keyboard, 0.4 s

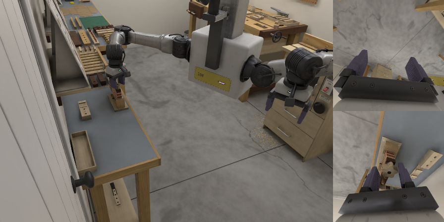R -239 639 1116, 0 100 0, -60 0 -80, 46. L 401 468 654, 0 100 0, -76 0 65, 94. Base. Camera 784, 1 59 81, 100 -2 0

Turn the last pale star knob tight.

R> a1 s1 q21
